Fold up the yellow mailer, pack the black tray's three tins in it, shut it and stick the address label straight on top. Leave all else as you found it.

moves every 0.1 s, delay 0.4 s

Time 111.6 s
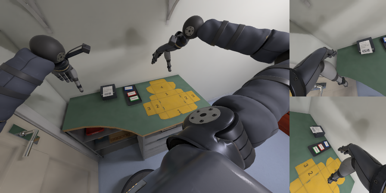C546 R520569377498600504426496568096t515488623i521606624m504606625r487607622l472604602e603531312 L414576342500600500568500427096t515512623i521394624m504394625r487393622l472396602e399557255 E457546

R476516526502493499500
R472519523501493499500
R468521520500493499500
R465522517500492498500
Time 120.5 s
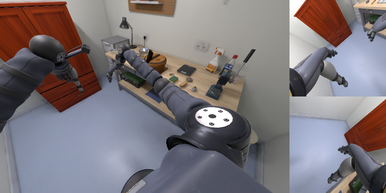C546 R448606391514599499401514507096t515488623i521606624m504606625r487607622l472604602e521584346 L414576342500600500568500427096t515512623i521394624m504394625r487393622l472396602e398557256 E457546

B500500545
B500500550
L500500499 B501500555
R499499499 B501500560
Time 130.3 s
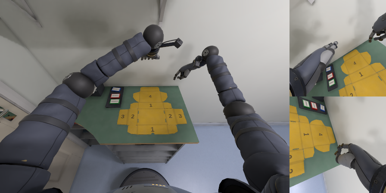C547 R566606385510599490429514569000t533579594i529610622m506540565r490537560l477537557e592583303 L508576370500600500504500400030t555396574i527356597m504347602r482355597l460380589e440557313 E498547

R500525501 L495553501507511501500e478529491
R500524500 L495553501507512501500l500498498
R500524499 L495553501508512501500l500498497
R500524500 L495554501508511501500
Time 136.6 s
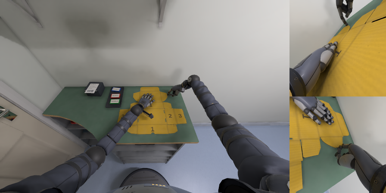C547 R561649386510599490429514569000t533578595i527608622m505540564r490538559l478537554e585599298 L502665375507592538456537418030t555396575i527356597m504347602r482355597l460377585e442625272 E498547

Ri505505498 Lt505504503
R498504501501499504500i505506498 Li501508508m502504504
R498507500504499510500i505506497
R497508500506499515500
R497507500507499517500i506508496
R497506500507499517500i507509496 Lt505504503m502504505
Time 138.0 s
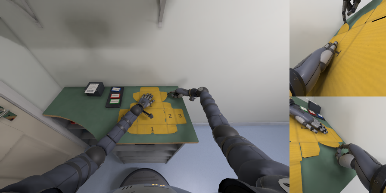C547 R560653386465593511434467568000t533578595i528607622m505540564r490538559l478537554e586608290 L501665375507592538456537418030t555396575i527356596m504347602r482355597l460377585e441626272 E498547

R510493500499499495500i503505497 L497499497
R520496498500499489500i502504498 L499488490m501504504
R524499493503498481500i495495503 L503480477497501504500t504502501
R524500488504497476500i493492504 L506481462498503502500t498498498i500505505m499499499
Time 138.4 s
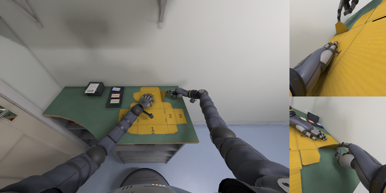C547 R556650386455588515437457565000t533578595i534616618m505540564r490538559l478537554e585610289 L502665375507592538456537418030t556396574i527356596m505347602r482355597l460377585e442625272 E498547

R524499487505496474500i494492504 L509488451499503501500t496496497i499496496m499497497e482509477
R519500490504497479500i497496502 L510497446499503501500i499493493m499497497e482510473
R509501496502499490500i499498501 L510500445499503501500i499493493m499498498e488511468
L511501445499503500500i500496496
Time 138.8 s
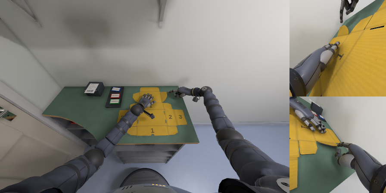C547 R565649383475595516428470563000t533578595i533616618m505540564r490538559l478537554e590609285 L502659367503594534454532417027t560400577i528364605m506351606r482355597l460377585e440626268 E498547

L511501446500503500500
L509508455500503500500
L505518473
R500500500 L502523488
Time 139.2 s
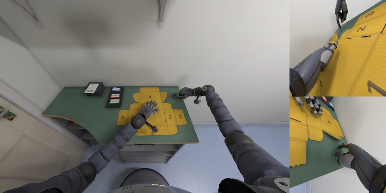C547 R572649381497598520421485560000t533578595i529610621m505540564r490538559l478537554e597608281 L507657344504594533449531419029t556396574i527358598m505347602r482355597l460377585e434631257 E498547

L500520497
L500517500
L499519500i501502502
L499519500
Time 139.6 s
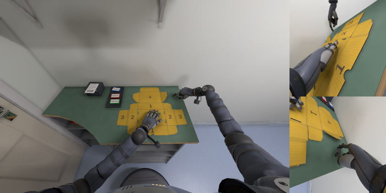C547 R572649381497598520421485560000t533578595i529610621m505540564r490538559l478537554e597608281 L510662328505594533447531421029t556396574i527357597m504347602r482355597l460377585e433635243 E498547

L498517500i502504505m502504504r500501502
Li502504505m502505506r500501502
Lt501503504i502505506m502505506
Lt501503505i502506507m502504505
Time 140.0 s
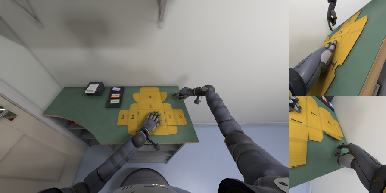C547 R572649381497598520421485560000t533578595i529610621m505540564r490538559l478537554e597608282 L511666329509593536448535422031t555394571i526353592m503343598r482354596l460377585e433635241 E498547

Rt501501500i500502499m500500501 Lt501504506i503506507m502505506
Rt510504499i500510495m500497515r500498505l501500501 Lm503506507
Rt518513494i499522487m499520551r499503535l500498516 Lt501504507i503506508r500502502
Rt519519487i498526482m499575558r496543561l493519544 Li503507508m503506508
Rt513520481i498518486m499608523r493601536l482563543 Lt501504507i503508510m502507508r500502503
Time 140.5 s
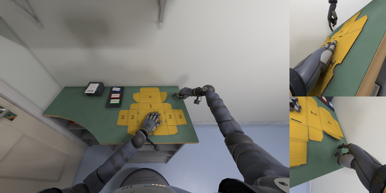C547 R572649381497598520421485560000t533578595i529610621m505540564r490538559l478537554e597608281 L511667329510592537449537422031t555394570i526353592m503343598r482354596l460377585e433635239 E498547

Rt505515482m500585490r494597505l481584513 Lt501505507i503510511m503508509r500502503
Rt499508491i500506493m500538481r496556482l487564486 Lt502506508i503510511r500502502
Rm500511491r499515489l498526483 Lt501505507i503509509r500501501
Rt498500501m500507493r499509492l501506493 Lt500505508i503509510m503507508r500500499
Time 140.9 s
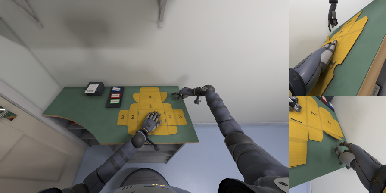C547 R572649381497598520421485560000t552590590i528631609m505562618r489542598l478536575e597608281 L511666329510592537449537422030t556394571i526354593m504344599r482355597l460377585e433635239 E498547

R501508505501499501500m500507494l501504495 Li503510510m502507508r500501500
R501520510505499504500r500504496l500503496 Lt499505508
R501528513508499507500t501500500r500502498 Lt500505508i503509509m502507507r500499499
R500531514508498508500r500502497 Li503510510m502507507
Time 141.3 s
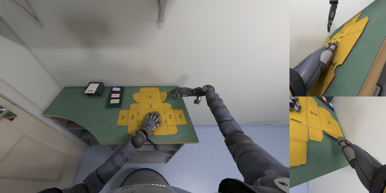C547 R572649381497598520421485560025t556604574i527642598m504647608r483638604l459619590e597608281 L511666329511592538449538422030t556396573i527355595m504346601r482356598l460377585e433635239 E498547

R495526512506498506500r500502497
R487520506503499503500r500500499 Lt499505507m503506506
R482512503t501500500r500499501
R479506501
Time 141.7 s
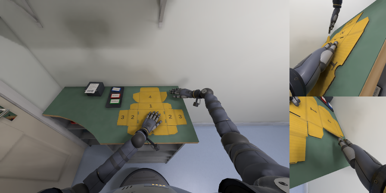C547 R572655384491596526421477557029t555604575i527643597m504653602r482644599l461620589e593610283 L511666329511592538449538422030t556396574i527356596m504347602r482356598l460377585e433635239 E498547

R478502501t499500500 Lt499504507
R477501501t497501500 Lt501505507
R477499501 Lm502506505
R477496501500499499500t499501500 Lt499504506
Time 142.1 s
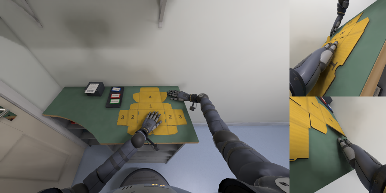C547 R567664387485594532422469554029t556604575i527643597m504653603r482646596l461620589e587612285 L511665329512592537449538423030t556397575i527356597m504347602r482355597l460377585e433635239 E498547

R479489501498497495500t501500500
R481482500496495490500e506491508 Lm502507507
R485476499497492489500t499500500 Li502510509
R489474496498488494500t502500499i500501499
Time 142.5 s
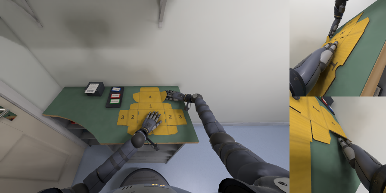C547 R557664387485594532422469554029t555604575i527643597m504653603r482645597l461620589e584614284 L511665329512592537449538422030t556397575i527356597m505347602r482355597l460377585e433635240 E498547

R491474492499486498500t502500498
R492477487499485500500t505500497 Lt499503506i504509509m504506507
R492481482500484501500
R491486477500483501500
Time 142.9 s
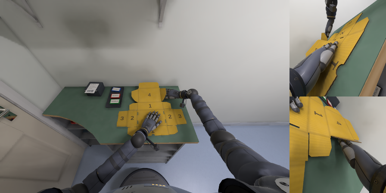C547 R550657386494596528415481549029t553604576i526642598m504653603r482645597l461620589e585612286 L511666329511592538450538423029t556397575i526357597m503348603r482355597l460377585e433635239 E498547

R492493480499486500500t507499497 Lm504504505
R497498491t508498498 Lt499503506i505509509m504504504
R500501499 Lm504504504
Rt507498499 Lt499504507i505509509m504504504
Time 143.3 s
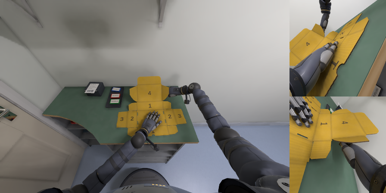C547 R547646380490596526406482530028t552605575i527643597m504653603r482645597l461620589e589609287 L511666329512592538450539423029t556397575i526357597m503348603r482355597l460377585e433635239 E498547

Lt500504505
Lt500504506m504503504
Rt505498500 Lt499504506i506509509
R499502497501498500500 Lt499504507m504504504
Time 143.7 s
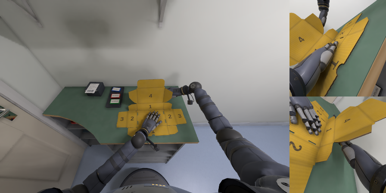C547 R544644375487596524403483519028t555605573i527643597m504653603r482645597l461620589e590609286 L511666329511592538450538422029t556396574i526357597m504348603r482355597l460377585e433635239 E498547

R495503488501494500500t504498501 Lm504505505
R493505481500493500500t504498501
R495507478500495500500t505498501 Lm503504504
R498509478500497500500 Lt498504506
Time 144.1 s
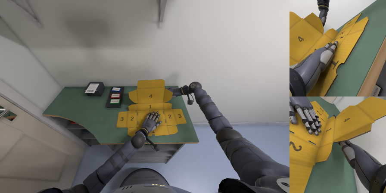C547 R544644375487596523403483519029t557604573i527643597m504653603r482645597l461620589e590609286 L511666329511592538450538422030t556396574i526356597m505346602r482355597l460377585e433635239 E498547

R501513479t506497500
R502516482t504498500 Lm502503504
R502519485t502499501 Lt497503507
R502519490 Lt502505506m502504504
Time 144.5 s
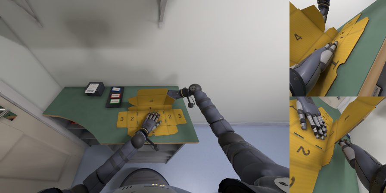C547 R542645367486596523402483512029t557604574i527643597m504653603r482645597l460620589e592611282 L511666329511592538450538422030t556396574i527356597m505347602r482355597l460377585e433635239 E498547

R502518495t502498501l500502497 Lt500504506m502505505
R501515498t504497502 Lt497503506m502504504
R500512500t504496503 Lt500504506m501503503
hold
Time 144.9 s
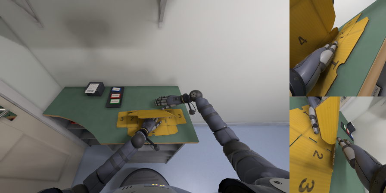C547 R542650359485596523402482511030t559603573i527643597m504653603r482645597l460620588e595615274 L511666329511592538450538422030t556397574i526356597m505346602r482355597l460377585e433635239 E498547

R500510501 Lt500504506i506510509
Rt508495504
Rt510494505 Lt499504506
hold
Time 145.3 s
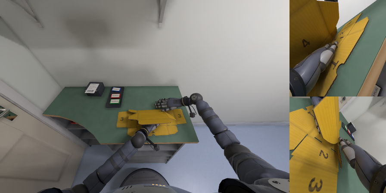C546 R542653357483596522403480511027t554606571i527643597m504653603r482645597l461620589e595616273 L511666329511592538450538422030t556397574i526356597m505347602r482355597l460377585e433635239 E498547

Rt510493506 Lt498503506
Rt509494506 Lt499504506i506510510
Rt508493507 Lm501504504
Rt509493506 Lt498503506
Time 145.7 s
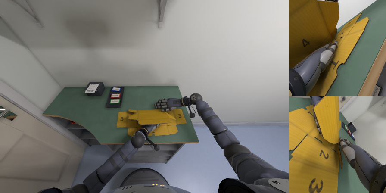C547 R542654357483596522403480511027t551606571i527643597m504653603r482645597l461620589e595616272 L511666329511592538450538422030t556397574i527357597m505347602r482355597l460377585e433635239 E498547

Rt510492506 Lt493501507m500503504
Lm500504504
Rt512491506 Lt496503506m500504504
Rt511492506 Lt495503506
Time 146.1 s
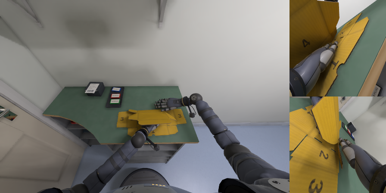C547 R542653357483596521403480512027t552606573i527643597m504653603r482645597l461620589e595616272 L511666329511592538450538422030t556397574i527356596m505347602r482355597l460377585e433635239 E498547

Lm501504504
Rt511492505 Lt497503506m501504505
Rt513491505 Li507510510
Rt514491505
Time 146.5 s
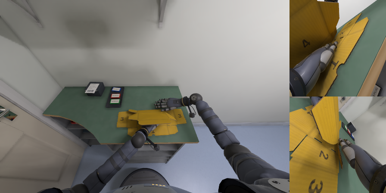C547 R542653357483596522403480512028t551605574i527643597m504653603r482645597l461620589e595616272 L511666329511592538450538422029t555396575i526357597m504347602r482355597l460377585e433635239 E498547

Rt513492505 Lm501504504
hold
Rt514490506
Rt515490505 Li507510509
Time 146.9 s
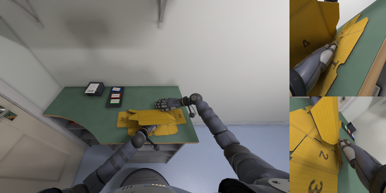C547 R542653357483596522403480512028t552605575i527643597m504653603r482645597l461620588e596616272 L511666329511592538450538422030t556397574i526356597m504347602r483355597l460377585e433635239 E498547

Rt516489505
Rt516489505
Rt517490504 Lm501503504
Rt515491503
hold
Rt517488504
Rt517489503 Li508510510m501503503
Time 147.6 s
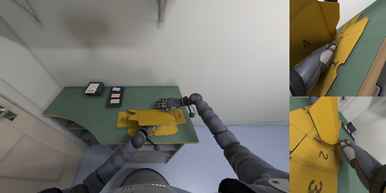C547 R542653357483596521403480512029t553604575i527643597m504653603r482645597l461621588e596616272 L511666329511592538450538422030t556397574i526357597m504347602r483355598l460377585e433635239 E498547

Rt516489503
Rt517489503
Rl499502497 Lm501503504
Rt518488503 Lr499499499
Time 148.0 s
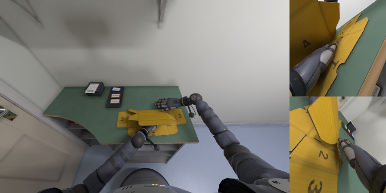C547 R542653357483596522403480513028t553605575i527643597m504653603r482645597l461621588e595616272 L511666329511592538450538422030t556397574i526357597m504346602r483355598l460377585e433635239 E498547

Rt519488503
Li508510509m501505505
Rt520487503
Lt497502505
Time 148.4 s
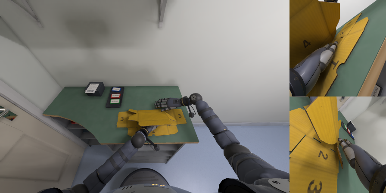C547 R542653357483596521403480513028t553605575i527643597m504653603r482645597l461621588e595616272 L511666329511592538450538422030t556397574i527356597m505346602r483355598l460377585e433635239 E498547

Rt519488503 Lm500503503
R502509499 Lr498499499
Lt496502505
Li507511510
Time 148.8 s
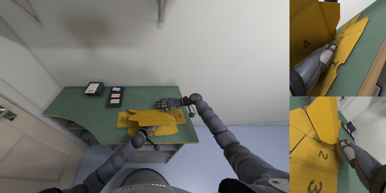C547 R542653357483596521403480513029t555604575i527643597m504653603r482645597l460621588e595616272 L511666329511592538450538422030t556397574i527356596m505347602r483355598l460377585e434635239 E498547

Rt519488503 Lt496502506r499499499
Lt497503506r499499498
Rt518489502 Lt496502506m500504504r499499499
Lt493501506r499499498
Li508511511
Rt519488502 Lt494502506r500502502
Lm501504505r500500499
Lr500498497
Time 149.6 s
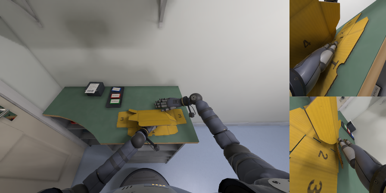C547 R542653357483596521403480513029t555604574i527643597m504653603r482645597l460621588e595616272 L511666329511592538450538422030t556396574i527356596m504346601r482355598l460377585e433635239 E498547

Rt520487502 Lt495502505r500497496
hold
Lt494501505i508511510r501497495
Lr501497495
Lm500504504r500497495
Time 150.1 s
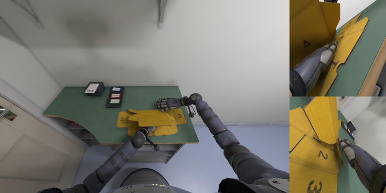C547 R542654357484596521403480513029t555604574i527643597m504653603r482645597l460621588e595616272 L511666329511592538450538423029t555396574i527356597m504347602r482357600l460377585e433635239 E498547

Lt495502505r500500499
hold
Lr500501501
Lr500498497
Rt518488502 Lt496502506
Rt517489502 Lr499497496
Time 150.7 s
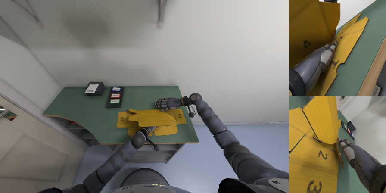C547 R542653357484596521403480514029t556604575i527643597m504653603r482645597l460621588e595616272 L511666329511592538450538423029t555396574i527356597m504347602r483357600l460377585e433635239 E498547

Rt516489502 Lt496502505
Rt515490502l500502497 Lt495502505r499497496
R502504502t514491503 Lr499497495
R502497509
R502492516t513491502 Lt496502505r500497495
R501492520t511492501 Lr500497496
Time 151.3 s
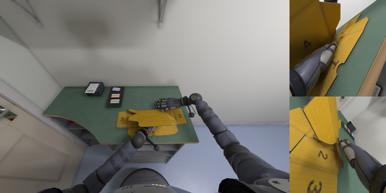C547 R542653357484596521403480513029t555604575i527643597m504653603r482645597l460621588e595616272 L511666329511592538450538423029t555396574i527356597m504347602r482357600l460377585e433635239 E498547

R501494521t504496501 Lr500498497
R500497520t499499501 Lr500499498
R500499518t498502500 Lt497502505
R500501515t498502500 Li507512510r500499498
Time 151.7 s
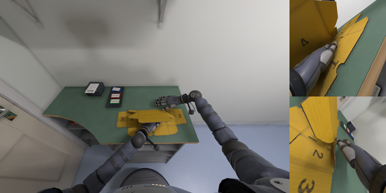C547 R542651360485596522402482512034t562599577i527643597m504653603r482645597l461621588e594614276 L511666329511592538450538423029t555396574i527356597m504347602r482356599l460377585e433635239 E498547

R500502513t498503498 Lr500498497
R500503511t496503499 Lt496502505m500503504
R500504511t496504497 Li507513511r500498496
R500504511t494504498 Lr500498496
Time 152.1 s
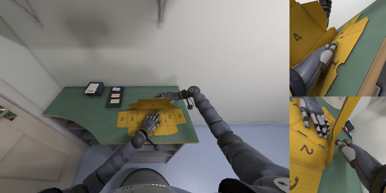C547 R541649368485596523402483511036t564597577i527643597m504653603r482645597l461621588e591612282 L511666329511592538450538423029t555396574i527356597m504347602r482357600l460377585e433635239 E498547

R509502511500502500500 L498513499m501503503r500498495
R524498511500505500500t496502500 L498504499t497502505m501502502
R537494508499506500500 L498490498494500507500i507512511m500502502r500499497
R544491501498506501500 L498475494494500506500t497501503m499502502r500500501e499498514
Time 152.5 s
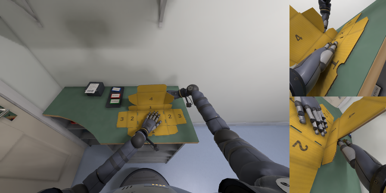C547 R541649373485596523402483511032t560601575i527643597m504653603r482645597l461621588e588610286 L511666329511592538450538423029t555396574i527357596m504346602r482357600l460377585e433635239 E498547

R547487495498505501500 L496469483492499505500t500498498i504509509m499500500r500502503e498498510
R549486491497505500500 L490473470488496504500t503498496i497498499m500498498r500501502e493498507
R548485487497504500500 L487480461485494504500i494492493e495499500
R546486481496503500500 L486484459485494504500i493491492e500501494
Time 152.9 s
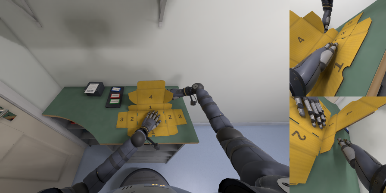C547 R552648375487597523403483517029t556604575i527643597m504653603r482645597l461621588e590608286 L510662327507594534449533421027t553398579i532363603m505348604r482355595l460377585e433635239 E498547

R536488471496501500500 L487485458485494503500t501500499i496492492e497500498
R521492458496498499500 L487485457484493503500t501500499e499500499
R509495450497495498500 L486485458484493503500t500500499
R504497447497494498500 L486486458484494503500
